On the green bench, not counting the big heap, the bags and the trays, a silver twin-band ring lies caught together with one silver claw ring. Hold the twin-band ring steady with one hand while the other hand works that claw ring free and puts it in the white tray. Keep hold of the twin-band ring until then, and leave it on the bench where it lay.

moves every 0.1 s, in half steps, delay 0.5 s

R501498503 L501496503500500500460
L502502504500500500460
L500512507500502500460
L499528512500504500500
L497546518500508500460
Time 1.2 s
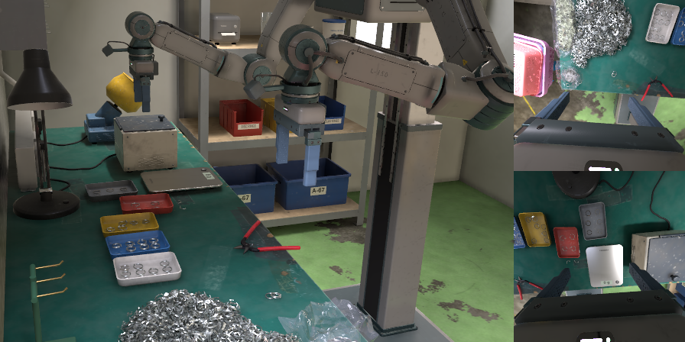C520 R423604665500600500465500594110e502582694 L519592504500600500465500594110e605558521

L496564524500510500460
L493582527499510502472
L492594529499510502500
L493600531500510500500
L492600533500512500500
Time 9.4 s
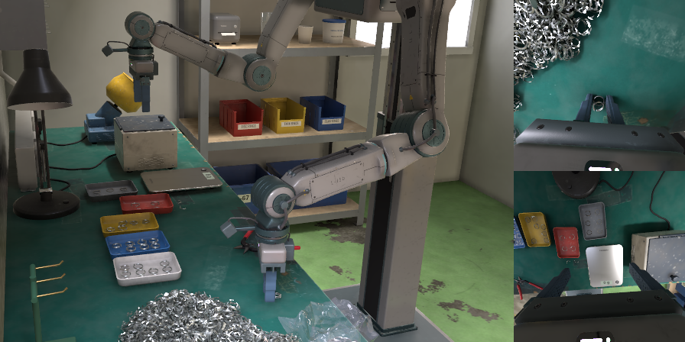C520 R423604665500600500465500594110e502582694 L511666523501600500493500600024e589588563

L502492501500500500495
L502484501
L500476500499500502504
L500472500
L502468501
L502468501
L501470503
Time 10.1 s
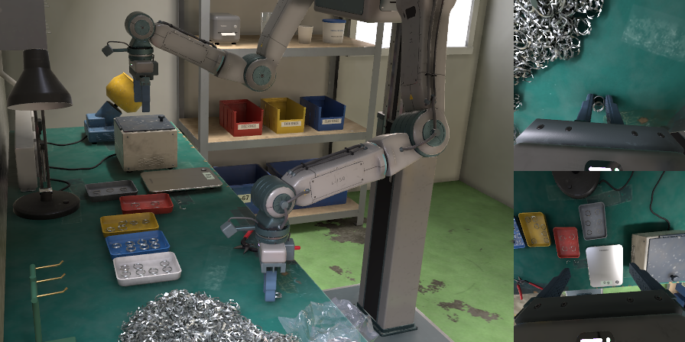C520 R423604665500600500465500594110e502582694 L511666523501600500493500600022e589588563

L501474503
L501482503
hold
hold
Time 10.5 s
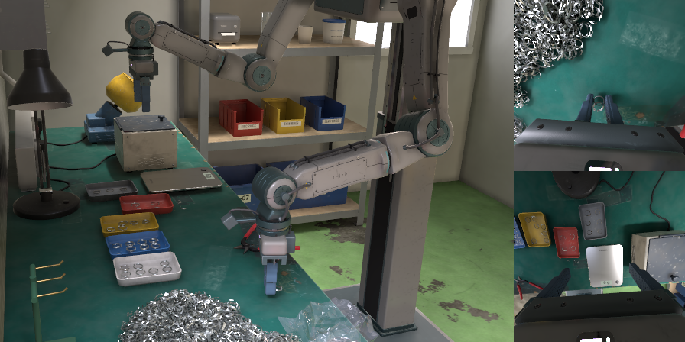C520 R423604665500600500465500594110e502582694 L511661523500600500493500600022e591588562

hold
R501502496497498498460 L498486503
R501506488494496498460 L494474505500498500500
R499512477489494495460 L486456513501494498500
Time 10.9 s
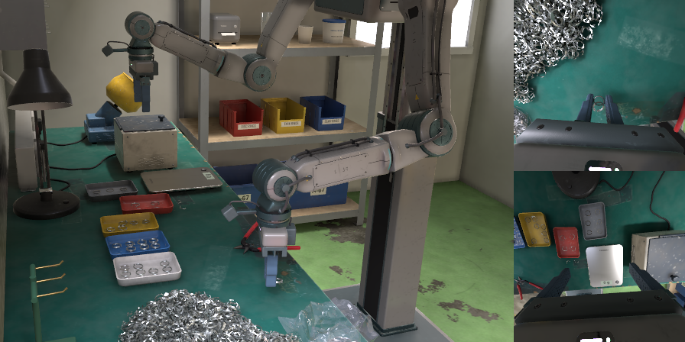C520 R423604665500600500465500594110e502582694 L511658523500600500493500600022e592587561

R500516468483494493500 L480444518504488498500
R499520456477492491460 L470436526508478496500
R501524450474492489460 L464438531509468494500
R500522447472492488460 L457444538510460492500
R502520445472492488460 L452450542513458492500
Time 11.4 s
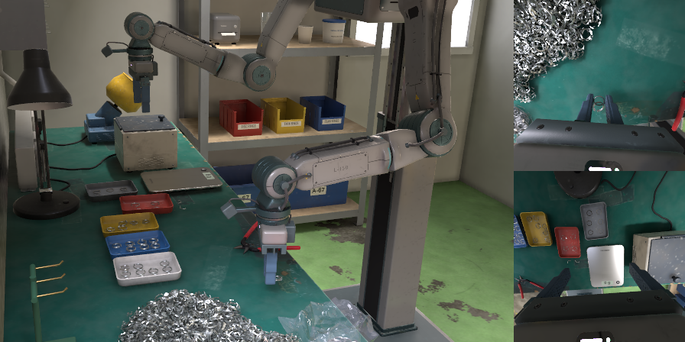C520 R423605664501600499464502593110e502582694 L511656524500600500493500600022e592587561

R503518446470492487500 L446456546513458492500
R505516447470494487500 L445462547513458492500
R506512449470496487500 L443466548513458492500
R507508451470498487500 L441470549513458492500
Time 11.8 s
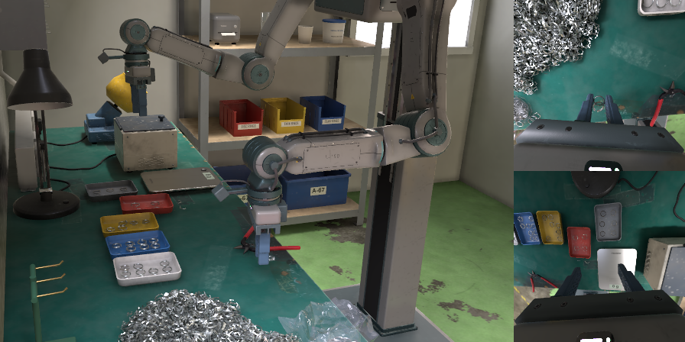C520 R423609656507599487460515591058e500581694 L506646527502600503481497598022e588587561

R507504451470500487500 L440472551513458492500
R506502453470500487500 L439476550512458494500
R506500453470502487500 L439478550510458492500
R505498455470502487500 L439480550512458494500
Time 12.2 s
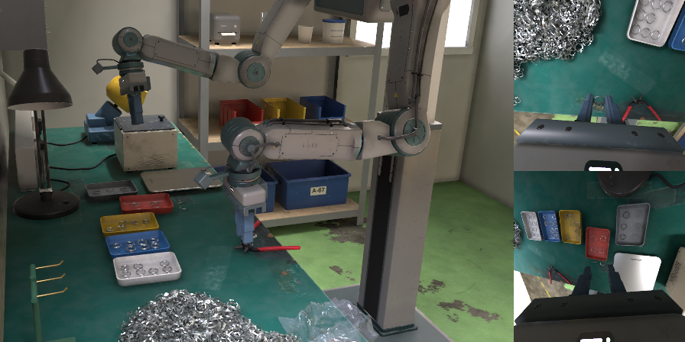C520 R423613646516594470458534584027e498580693 L496638535505599512456492589022e577587563

R505494457470504487500 L437480552512458494500
R501492460470506487500 L436482550512458494500
R502490462471506485500 L436482550512458494500
R500488461471506485500 L437482552513458492500
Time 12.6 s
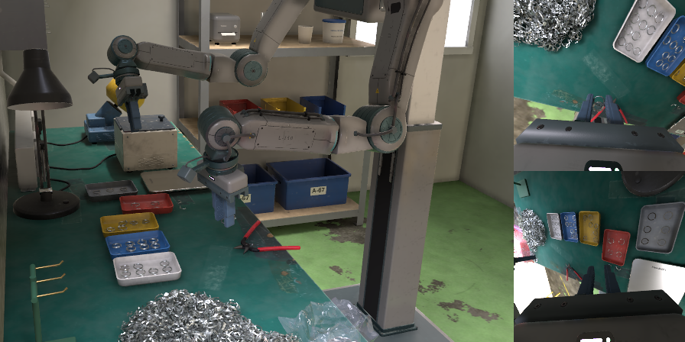C520 R424614637524586454461552576018e495579693 L485634543506598521434488574022e566587567

R499488463473508483500 L436482550513456492500
R499486463474510485500 L436482550512456494500
R497486462474510485500 L437484549512458494500
R498486457474510485500 L437482549512458494500
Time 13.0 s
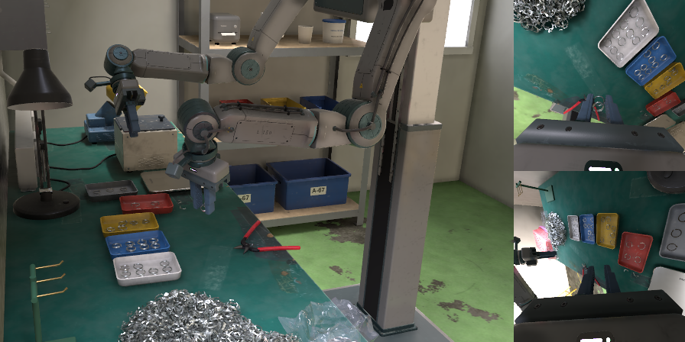C520 R425614629530574439468568566018e494577693 L474631552503596529416487553022e556585571

R495490451474512485500 L436482550512458494500
R498496443474512485500 L434482549512458494500
R502502431477512487500 L436482550513458492500
R509508421482512487500 L435482548513458492500
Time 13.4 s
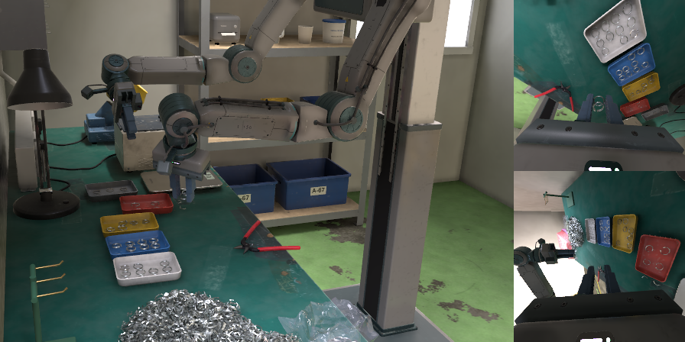C520 R424613622533559427478581555018e491576693 L462628561499593537405488528022e547582574

R515514418487510491500 L438482547512458494500
R522518426 L440482544510458492500
R523514438497502498500 L449484538509466494500
R523512450 L460488530505478496500
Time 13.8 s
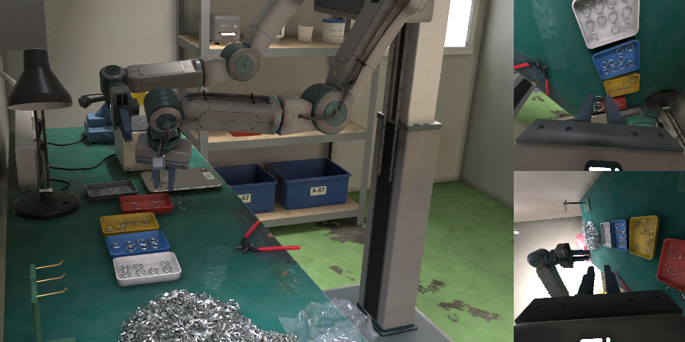C520 R423611613533543416490590543018e490574690 L450625570493590543400492501022e539579578

R519510462 L472492522503488499500
R517508473 L484494516
R513504482 L493494507
R508500488
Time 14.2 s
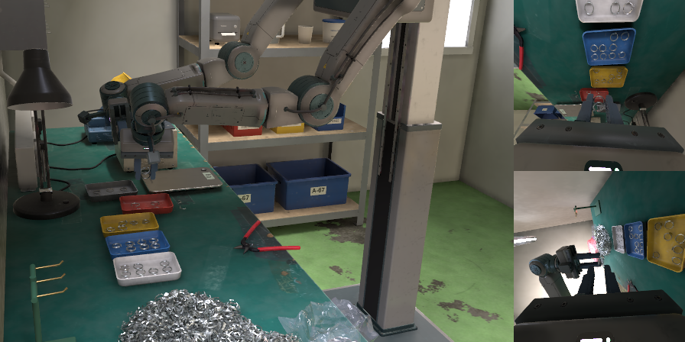C520 R425614599531533411498594534018e489572683 L438623578486587547403498475022e532576582

R506498495
hold
hold
hold
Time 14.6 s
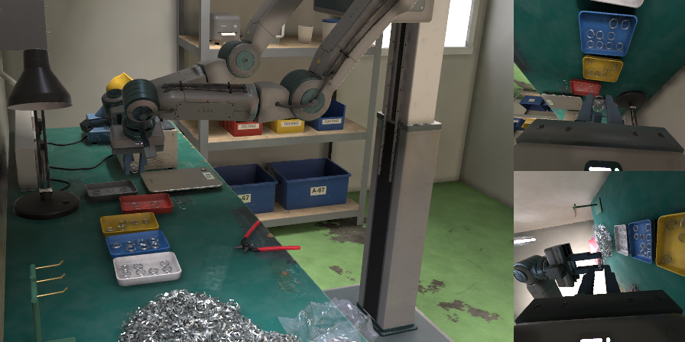C520 R429616592531533411499594534018e490570678 L432622582482586547406500465022e529574584

hold
hold
hold
R503494502
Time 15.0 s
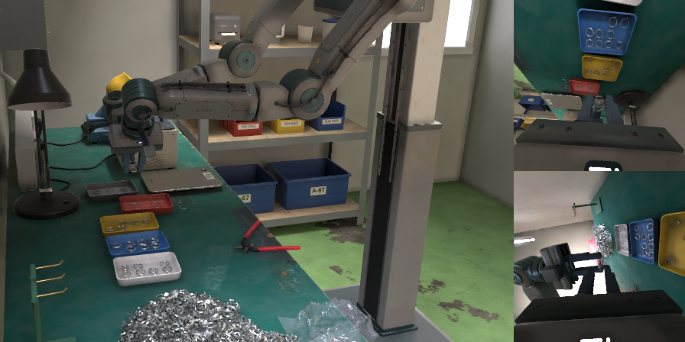C520 R430617590531533411499594534018e490570677 L432621582482586547406500465022e528573584

hold
R503494502
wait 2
R505500496
R506502492
R506504487502498501500
R507502486
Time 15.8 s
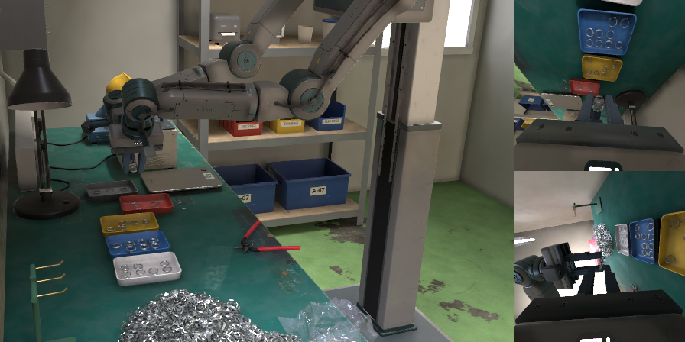C520 R430616590531533411499594534018e491570677 L432621582482586547406500465022e528573584

R507502486
R506504487
R504502491
R505500493
hold
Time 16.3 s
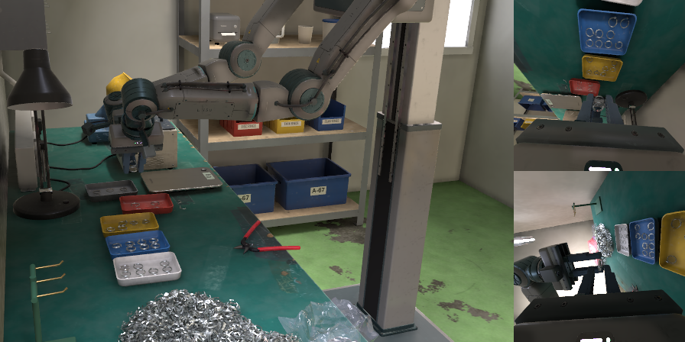C520 R430617589531533411499594535018e490570676 L432621582482586547406500465022e528573584

hold
R503498502500500500482
hold
hold
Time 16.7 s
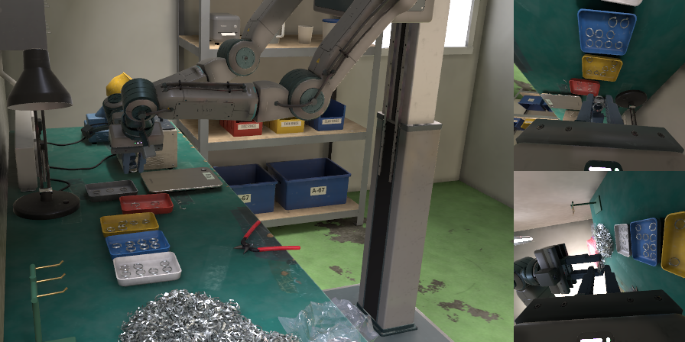C520 R431618586531534411498594535018e489568674 L432621582482586547406500465022e528573584

R502496501
hold
hold
hold
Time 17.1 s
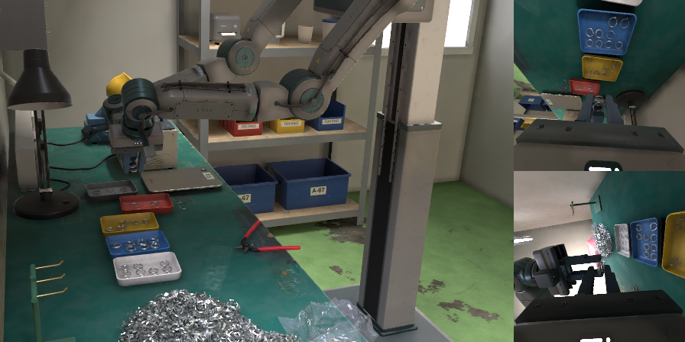C520 R431619586531534411498594535018e489568674 L432621582482586547406500465022e528573584

hold
L502500501
L502502504
L502506504509500501500
L501508506518500505500
L501508506528500509500
L501508506532500513500
L503506507537500513500
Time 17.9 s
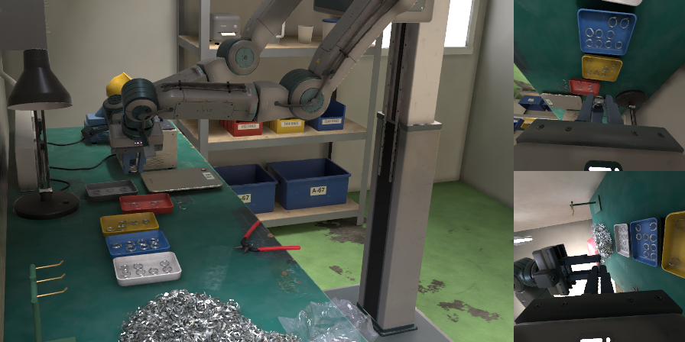C520 R431619586531534411498594535004e489568674 L432622582482586547406500465022e528573584

L501502506537500513500
L501498503534500514500
L501498503528500512500
L502498501519498508500
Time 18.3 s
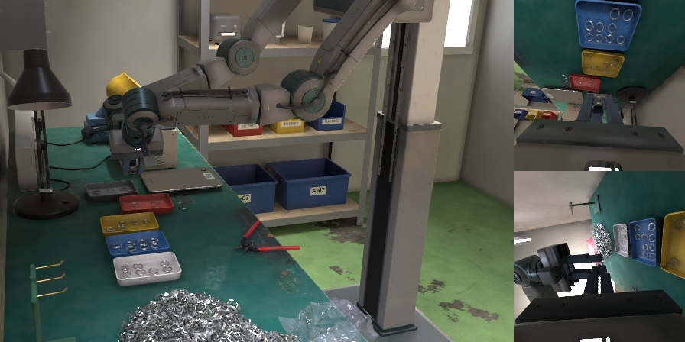C520 R431619586531534411498593536004e489568674 L432623583479579557406500465022e529573582

hold
hold
hold
L504500498
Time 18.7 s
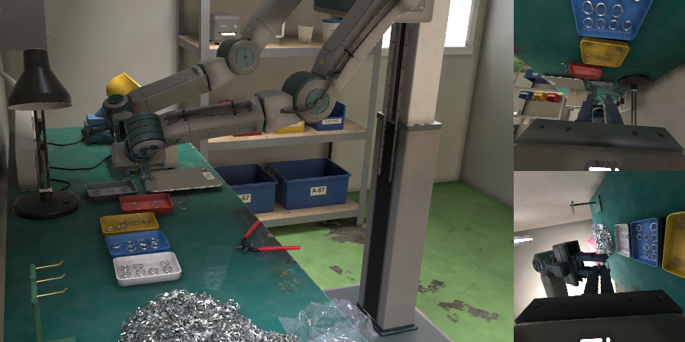C520 R431619586531534411498594535004e489568674 L432624584473563573406500465022e530573576

L506506492
L511514481
L512522472
L517528465494502498500
L517530461488504496500
